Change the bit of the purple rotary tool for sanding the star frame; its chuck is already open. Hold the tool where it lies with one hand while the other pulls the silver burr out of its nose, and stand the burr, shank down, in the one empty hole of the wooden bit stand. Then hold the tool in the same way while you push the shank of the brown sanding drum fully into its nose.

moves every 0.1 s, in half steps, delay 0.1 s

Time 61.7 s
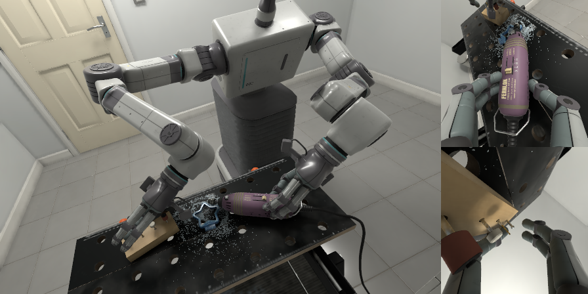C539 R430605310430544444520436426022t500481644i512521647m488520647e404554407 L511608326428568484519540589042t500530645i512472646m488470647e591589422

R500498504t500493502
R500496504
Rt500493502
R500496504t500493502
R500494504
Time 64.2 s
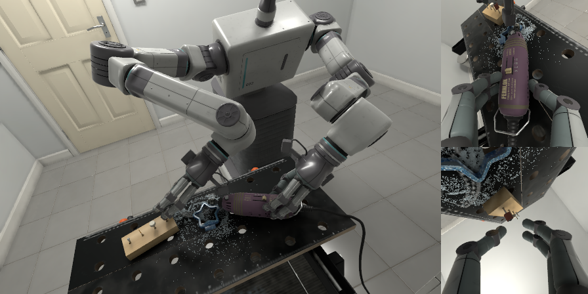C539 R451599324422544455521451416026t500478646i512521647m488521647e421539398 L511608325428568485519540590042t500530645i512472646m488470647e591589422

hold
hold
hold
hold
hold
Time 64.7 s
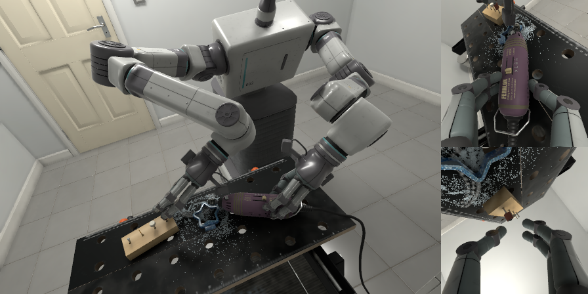C539 R450599324422544455521451416026t500478646i512521647m488521647e421539398 L511608326428568485519540589042t500530645i512472646m488470647e591589422

hold
hold
hold
hold
hold
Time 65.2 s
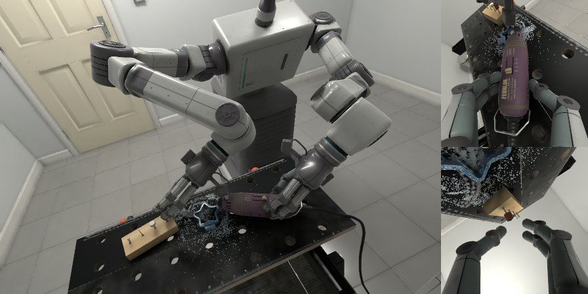C539 R450599324422544455521451416026t500478646i512521647m488521647e421539398 L511608326428568485519540589042t500530645i512472646m488470647e591589422

hold
hold
hold
hold
hold
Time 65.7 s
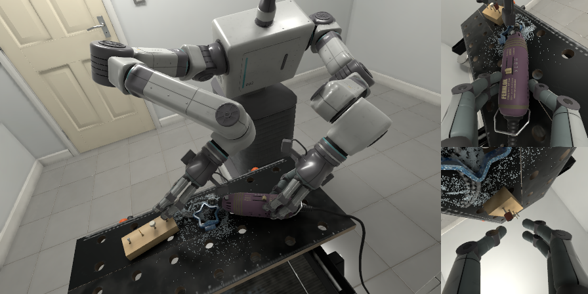C539 R450599324422544455521451416026t500478646i512521647m488521647e421539398 L511608326428568485519540589042t500530645i512472646m488470647e591589422

hold
hold
hold
R497504501
R495512502
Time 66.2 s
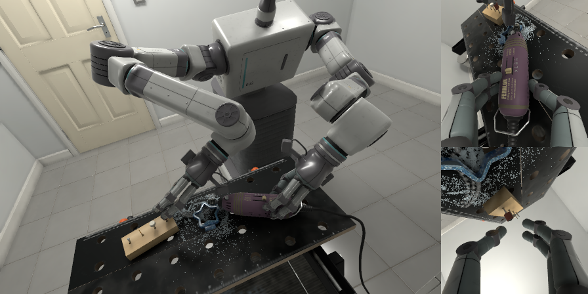C539 R450599324422544455521451416026t500478646i512521647m488521647e421539398 L511608326428568485519540589042t500530645i512472646m488470647e591589422

R493518501501500498500e511500492
R495518502e516496490
R496512500e513494493
R497508501e512502490
hold
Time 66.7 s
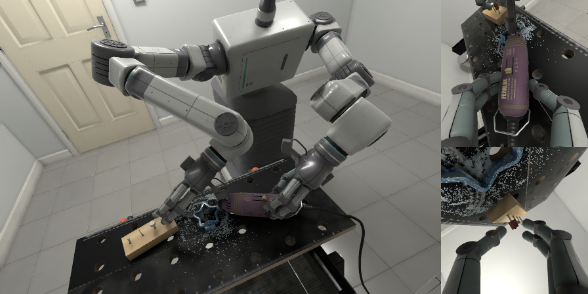C539 R449603323423545455521451415026t500478646i512521647m488521647e422538397 L511608326428568484519541589042t500530645i512472646m488470647e591589422

R499502502
hold
hold
hold
hold
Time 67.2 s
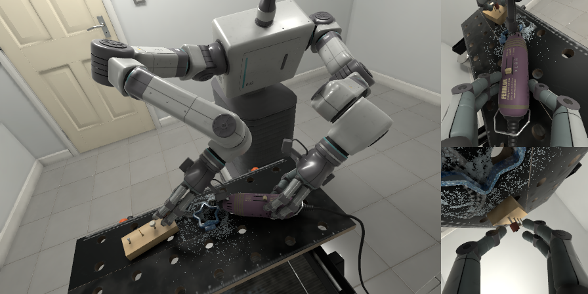C539 R449604323424546455520451415026t500478646i512521647m488521647e421538398 L512608325428568484519540590042t500530645i512472646m488470646e591589422

hold
hold
hold
hold
hold
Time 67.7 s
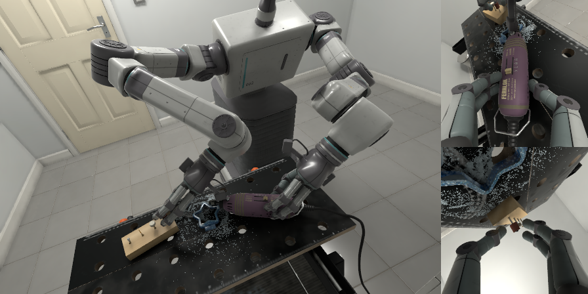C539 R449604323423546455521451415026t500478646i512521647m488521647e421538398 L512608325428568484518540590042t500530645i512472646m488470646e591589422

hold
R503496504
hold
hold
hold
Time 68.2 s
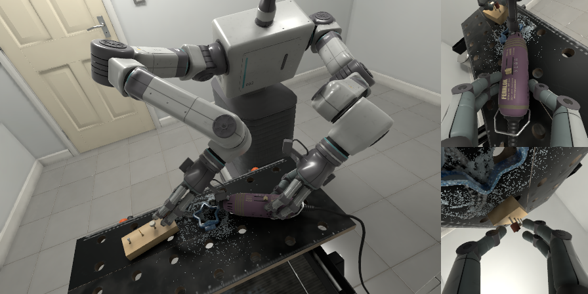C539 R448605323423546455521451415026t500478646i512521647m488521647e421538398 L512608325428568484518540590042t500530645i512472646m488470646e591589422

hold
R504496502499502502500
Rt500503500i500498500m500497500
Rt500505500i500495500m500494500
Rt500505500i500495500
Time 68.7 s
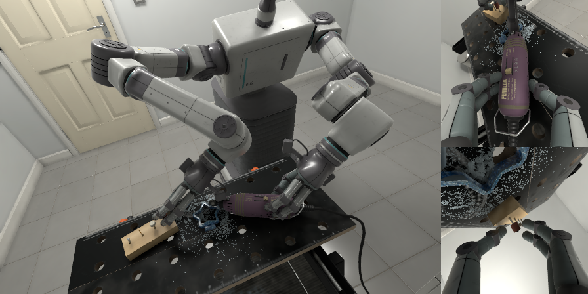C539 R448605323423545455521451415025t500478646i512521647m488520647e421538398 L512608325428568484518540590042t500530645i512472646m488470646e591589422

Rt500505500i500495500m500494500
Rt500505500i500495500m500494500
Rt500505500i500495500m500494500
Rt500505500i500495500m500494500
Rt500505500i500495500m500494500
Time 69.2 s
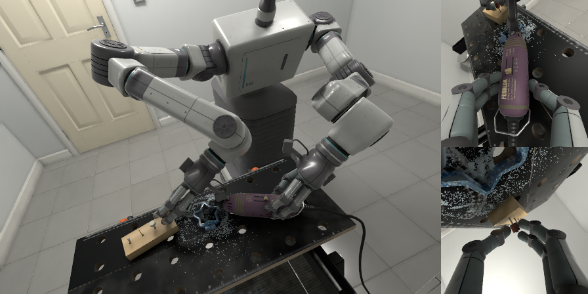C539 R448605323423545455521451415009t500486646i512513647m488512647e421538398 L512608325428568484518540590042t500530645i512472646m488470646e591589422

Rt500501500i500499500m500494500
Rt500504498i500496498m500498498
Rt500508496i500493496m500496497
Rt500511495i500490496m500495497
Rm500496498
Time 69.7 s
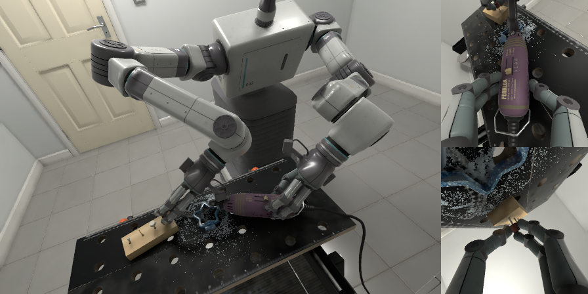C539 R448605323423545455521451415002t500489645i512512647m488505645e421538398 L512608325428568484518540590042t500530645i512472646m488470646e591589422

Ri500489496
Rm500498499
hold
hold
hold
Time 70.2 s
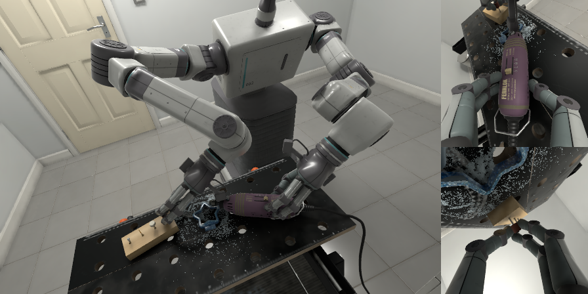C539 R448605323423545455521451416000t500491645i512512647m488502644e421538398 L512608325428568484518540590042t500530645i512472646m488470646e591589422

hold
hold
hold
hold
hold
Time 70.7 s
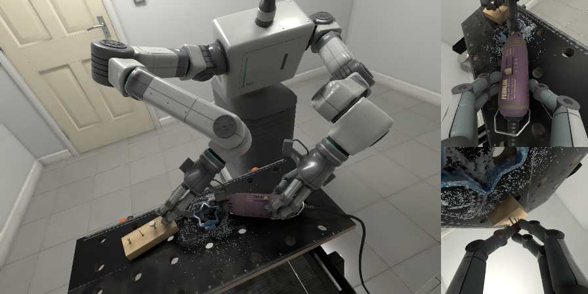C539 R448605323423545455521451416000t500491645i512512647m488502644e421538398 L512608325428568484518540590042t500530645i512472646m488470646e591589422

hold
hold
hold
hold
hold
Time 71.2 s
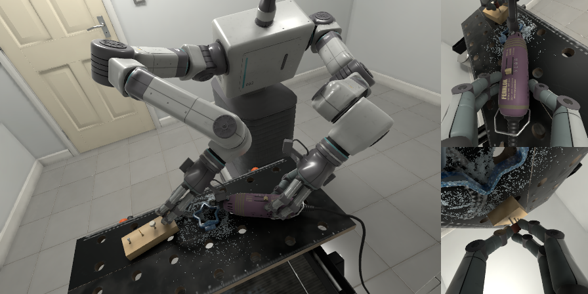C539 R448605323423545455521451416000t500491645i512512647m488502644e421538398 L512608325428568484518540590042t500530645i512472646m488470646e591589422

hold
hold
hold
hold
hold
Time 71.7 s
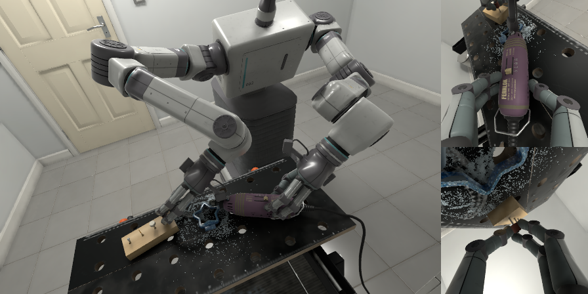C539 R448605323423545455521451416000t500491645i512512647m488502644e421538398 L512608325428568484518540590042t500530645i512472646m488470646e591589422

hold
hold
hold
hold
R503492504t500507497i500488495
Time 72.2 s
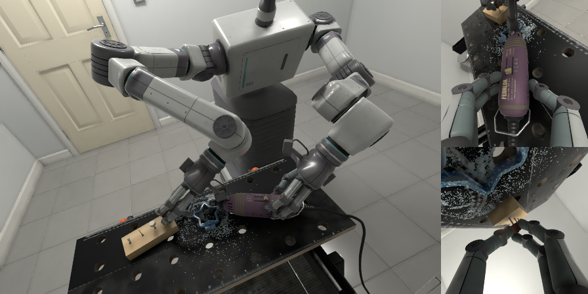C539 R448605323423545455521451416000t500491645i512512647m488502644e421538398 L512608325428568484518540590042t500530645i512472646m488470646e591589422

R503486504
R504480502
R504474502
R501472503500500500500
R501474503
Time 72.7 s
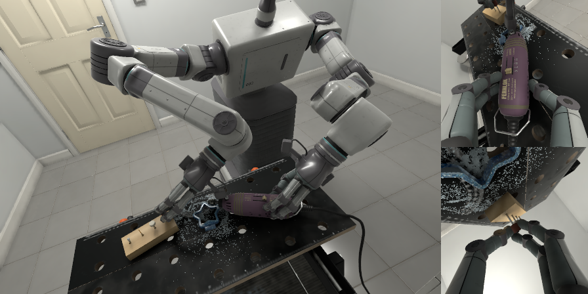C539 R449602323423545455521451415000t500491645i512512647m488501644e421537398 L511608325428568484519540590042t500530645i512472646m488470646e591589422

R501478503
R501480503
hold
hold
hold
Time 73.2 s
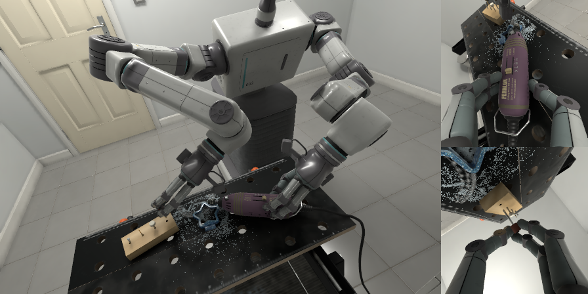C539 R449598323423545455521451415000t500491645i512512647m488501644e420536399 L511608326428568485519540590042t500530645i512472646m488470646e591589422

hold
hold
hold
hold
hold
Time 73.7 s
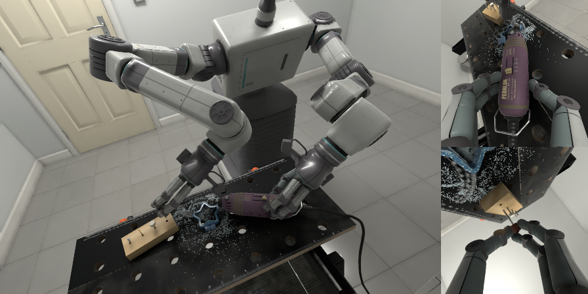C539 R449598323423545455521451415000t500491645i512512647m488501644e420536399 L511608326428568485519540590042t500530645i512472646m488470646e591589422

hold
hold
hold
hold
hold
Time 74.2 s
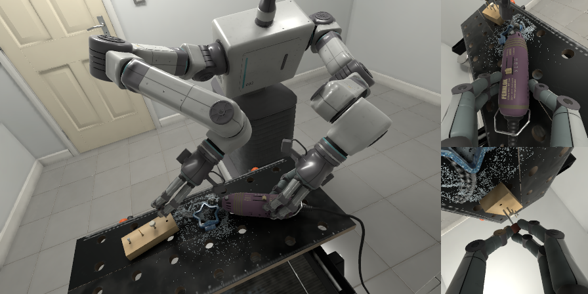C539 R449598323423545455521451415000t500491645i512512647m488501644e420536399 L511608326428568485519540590042t500530645i512472646m488470646e591589422

hold
hold
hold
hold
hold
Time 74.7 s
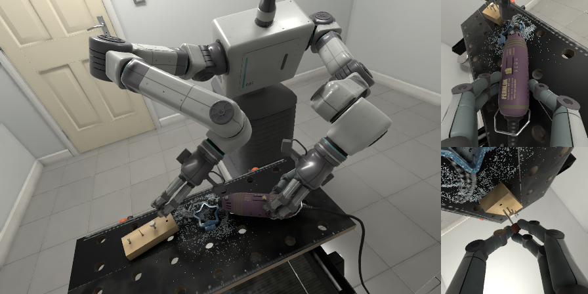C539 R449598323423545455521451415000t500491645i512512647m488501644e420536399 L511608326428568485519540590042t500530645i512472646m488470646e591589422

R502494505499502493500
R501494507499504484500
R502492510498506472500
R501494512499508466500e468526515
R503494513499508462500
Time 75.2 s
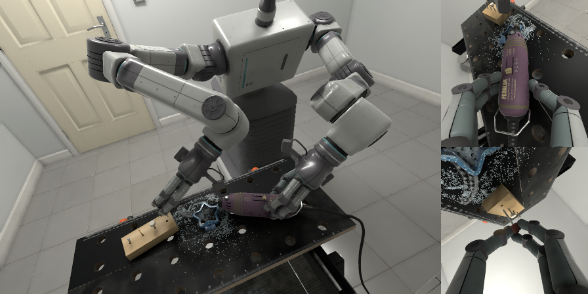C539 R449598324427553457513449415000t500491645i512512647m488501644e417537401 L511608325428568485519540590042t500530645i512472646m488470646e591589422

R503496513499508462500
R503492513499508462500
R503492513499508462500
R501492512499508462500
R501496512499510462500
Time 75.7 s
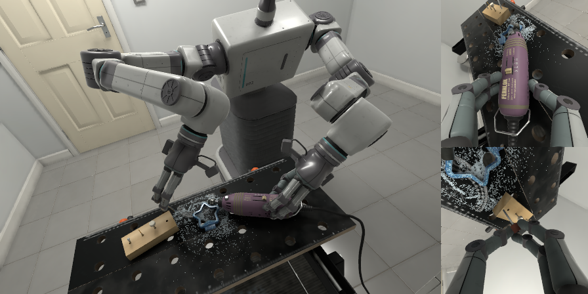C539 R450597327447575461489449415000t500491645i512512647m488501644e407544408 L511608326428568485519540589042t500530645i512472646m488470646e590589422

R503496513500510460500
R504498513500510460500
R504500513501510462500i500487495
R504504513504510462500
R504504513506510462500
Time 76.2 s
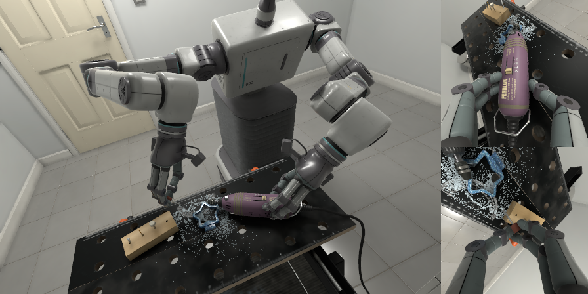C539 R451598330473590466465458416000t500491645i512512647m488501644e399553415 L511608326428568485519540590042t500530645i512472646m488470646e590589422

R506508514508512463500
R509510514508512463500
R509514514509512464500
R509516514512514463500
R511518514514514464500
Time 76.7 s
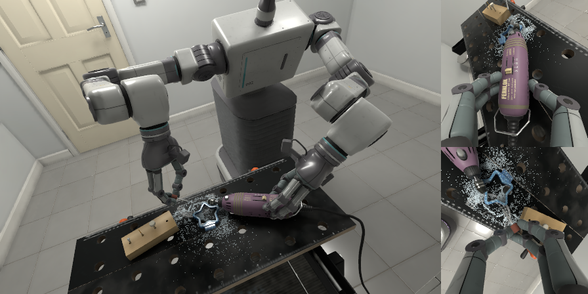C539 R453601333500597474446478419000t500491645i512512647m488501644e394561420 L511608326428568485519540590042t500530645i512472646m488470646e591589422

R511518514513512466500
R511518514511512465500
R511518514512512468500
R512514511512510472500
R516510504509508478500
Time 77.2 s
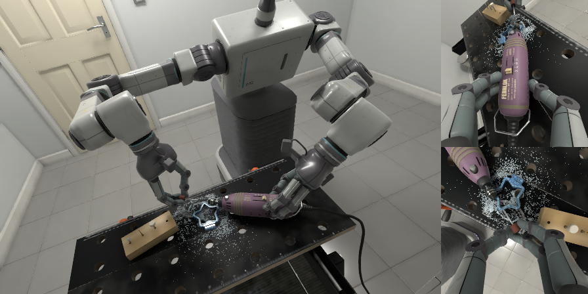C539 R456607336528595484434507425000t500491645i512512647m488501644e392568425 L511608326428568484519540590042t500530645i512472646m488470646e591589422

R520508501507506481500
R518506500507504486500
R513504500505504489500
R509500500
hold
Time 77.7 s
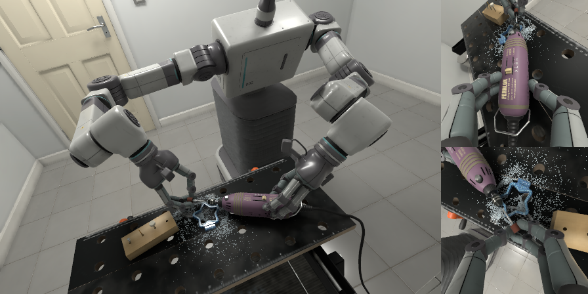C539 R461610336541591490433522430000t500491645i512512647m488501644e392569425 L511608326428568485519540590042t500530645i512472646m488470646e591589422

hold
hold
hold
hold
hold
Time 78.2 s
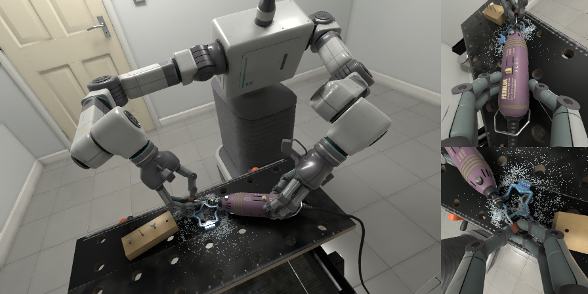C539 R461610336542590489432523430000t500491645i512512647m488501644e392569425 L511608326428568485519540590042t500530645i512472646m488470646e591589422

hold
hold
hold
hold
hold
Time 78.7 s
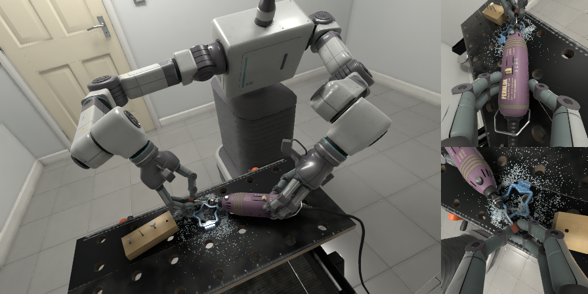C539 R461610336542590489432523430000t500491645i512512647m488501644e392569425 L511608326428568485519540590042t500530645i512472646m488470646e591589422

hold
hold
hold
hold
hold
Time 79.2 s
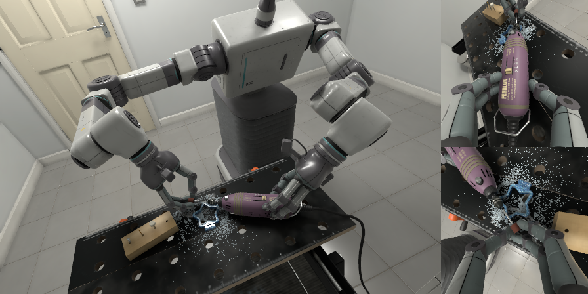C539 R461610336542590489432523430000t500491645i512512647m488501644e392569425 L511608326428568485519540590042t500530645i512472646m488470646e591589422

hold
hold
hold
hold
hold
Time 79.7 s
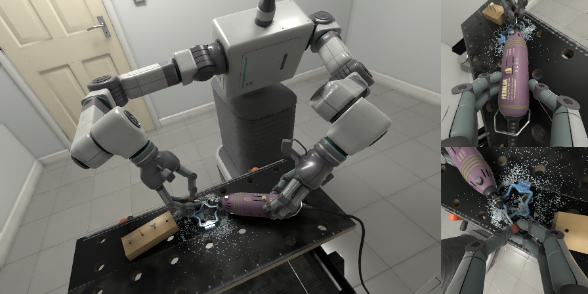C539 R461610336542590489432523430000t500491645i512512647m488501644e392569425 L511608326428568485519540590042t500530645i512472646m488470646e591589422

hold
hold
hold
hold
hold
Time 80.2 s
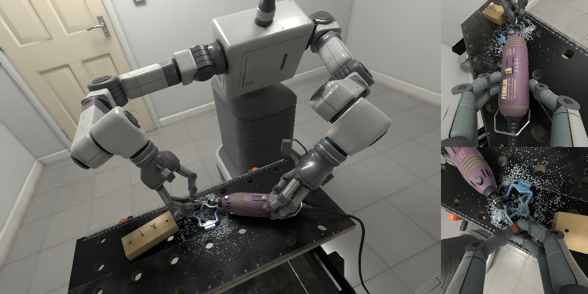C539 R461610336542590489432523430000t500491645i512512647m488501644e392569425 L511608326428568485519540590042t500530645i512472646m488470646e591589422

R503494504
hold
R504494502
R504494502
R504496502
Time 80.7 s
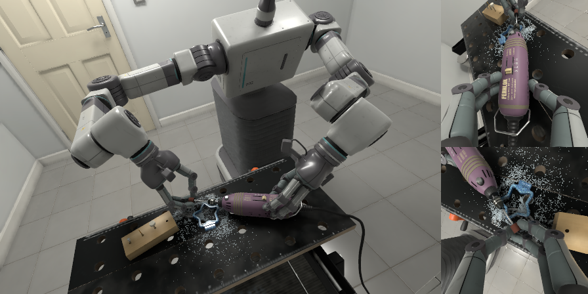C539 R462610336542590489432523430000t500491645i512512647m488501644e392568425 L511608326428568485519540590042t500530645i512472646m488470646e591589422

R504496502
R505496503t500506497i500486494
hold
hold
R504496502
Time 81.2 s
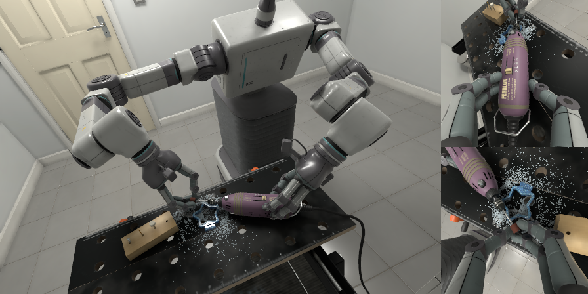C539 R462609336542590489432523430000t500490645i512511646m488501644e392568424 L511608326428568485519540590042t500530645i512472646m488470646e591589422

hold
R501496503
hold
hold
hold
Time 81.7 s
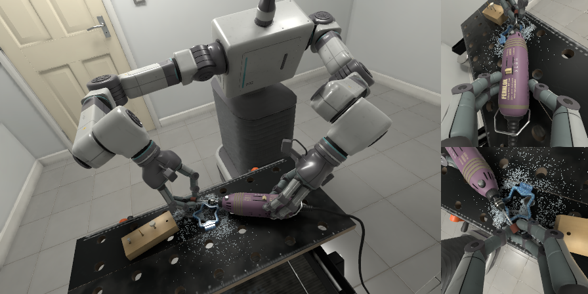C539 R463610336542590489432523430000t500489645i512511646m488501644e392568424 L511608326428568485519540590042t500530645i512472646m488470646e591589422

hold
hold
hold
hold
hold
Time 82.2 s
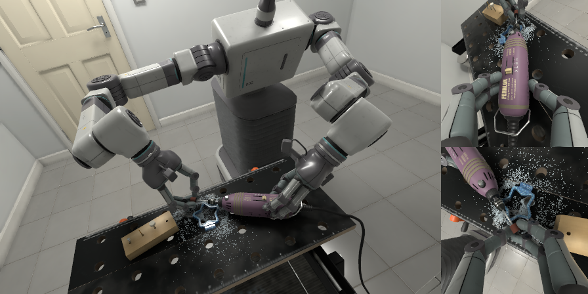C539 R463610336542590489432523430000t500490645i512511646m488501644e392568424 L511608326428568485519540590042t500530645i512472646m488470646e591589422

Rt500508497i500488495
hold
hold
hold
hold
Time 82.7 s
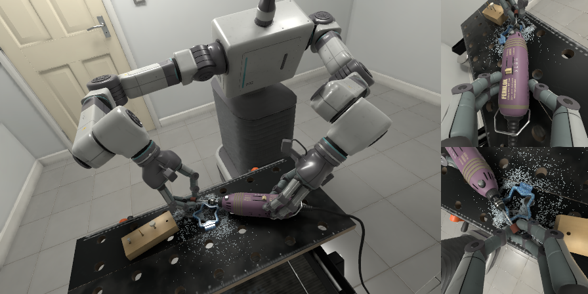C539 R463610336542590489432523430000t500490645i512511646m488501644e392568424 L511608326428568485519540590042t500530645i512472646m488470646e591589422

hold
hold
R498496504
R495496504
hold
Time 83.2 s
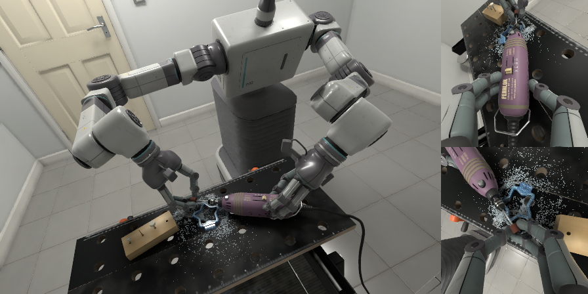C539 R462610336542590489432523430000t500490645i512511646m488501644e392568424 L511608326428568485519540590042t500530645i512472646m488470646e591589422

R498498504
R501498503
hold
hold
hold
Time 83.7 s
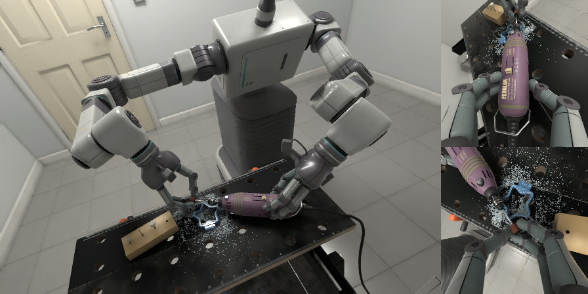C539 R462610336542590489432523430000t500490645i512511646m488501644e392568424 L511608326428568485519540590042t500530645i512472646m488470646e591589422

hold
hold
hold
R503496504
hold
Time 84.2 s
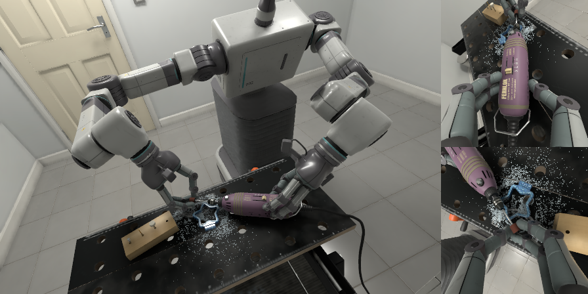C539 R462610336542590489432523430000t500490645i512511646m488501644e392568424 L511608326428568485519540590042t500530645i512472646m488470646e591589422

R504496502
R504496502
R504496502
R504496502
R505496503
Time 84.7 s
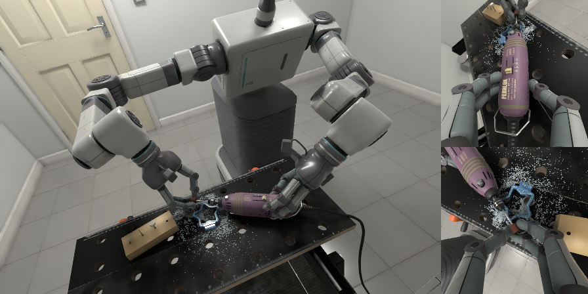C539 R462610336542590489432523430000t500490645i512511646m488501644e392568424 L511608326428568485519540590042t500530645i512472646m488470646e591589422

R505496503
R508496502
R509496500
R508496502
R507496504
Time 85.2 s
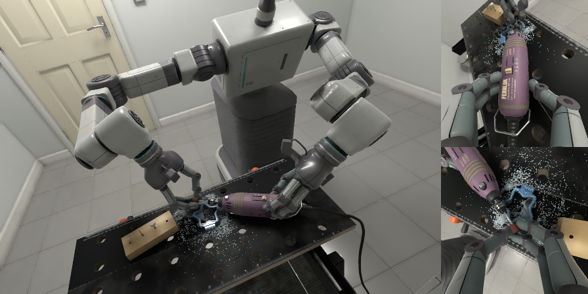C539 R464610335542590489432523430000t500490645i512511646m488501644e392567423 L511608326428568485519540590042t500530645i512472646m488470646e591589422

R505496503
hold
R498496504
hold
hold
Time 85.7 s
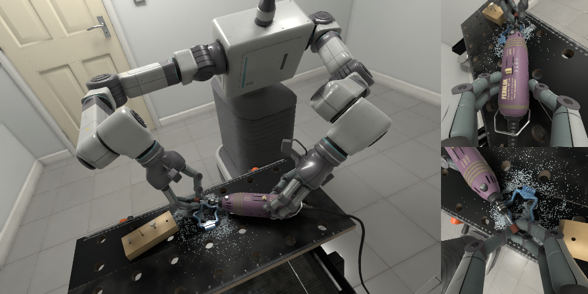C539 R465610335542590489432523430000t500490645i512511646m488501644e393567423 L511608326428568485519540590042t500530645i512472646m488470646e591589422

hold
hold
hold
hold
hold
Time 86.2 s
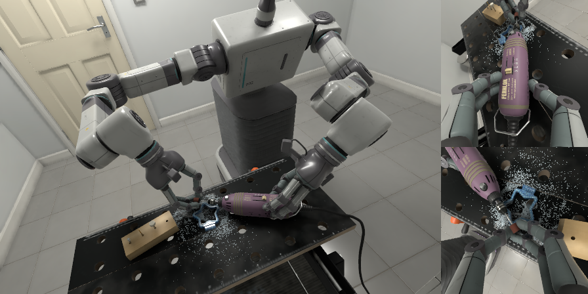C539 R464610335542590489432523430000t500490645i512511646m488501644e392567423 L511608326428568485519540590042t500530645i512472646m488470646e591589422

R504496502
R506496501
R509496500
R511496501
R511496501
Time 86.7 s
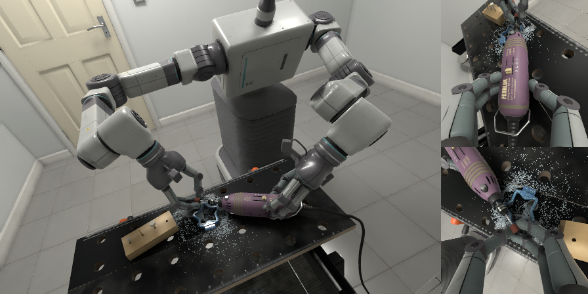C539 R465610335542590489432523430000t500490645i512511646m488501644e393566423 L511608326428568485519540590042t500530645i512472646m488470646e591589422

R511496501
R513494502
R513494502
R513496500
R511496501
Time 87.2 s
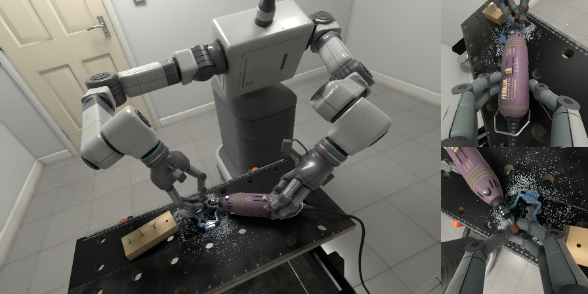C539 R468610335542590489432523430000t500490645i512511646m488501644e394565421 L511608325428568484519540590042t500530645i512472646m488470646e591589422

R508494502
hold
hold
hold
hold
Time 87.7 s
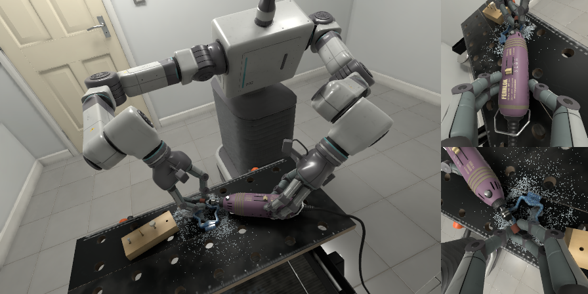C539 R469610334542590490432523430000t500490645i512512646m488501644e394564421 L512608325428568484519540590042t500530645i512472646m488470646e591589422

hold
hold
hold
hold
R505496503
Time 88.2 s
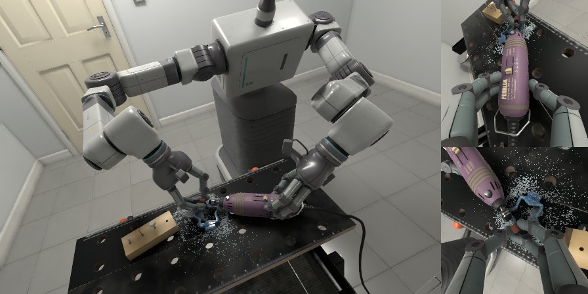C539 R469610334542590489432523430000t500490645i512512646m488501644e394564421 L512608325428568484519540590042t500530645i512472646m488470646e591589422

hold
hold
hold
hold
hold
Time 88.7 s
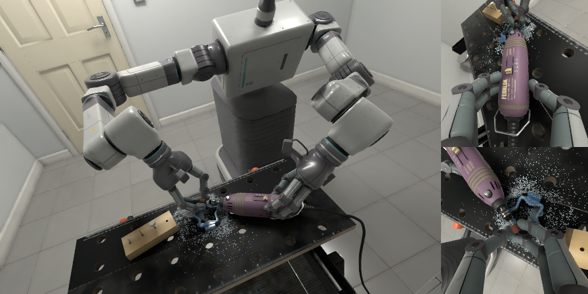C539 R469610334542590489432523430000t500491645i512512646m488501644e394564421 L512608325428568484519540590042t500530645i512472646m488470646e591589422

hold
R501494503t500504499i500492497 Lt500487497i500510498m500512498
R498494504t500501500i500499500m500499500 Lt500498500i500502500m500502500
R498492504t500499500i500501500m500501500 Lt500501500i500499500m500499500
R496490503t500499500i500501500m500502500 Lt500501500i500499500m500499500
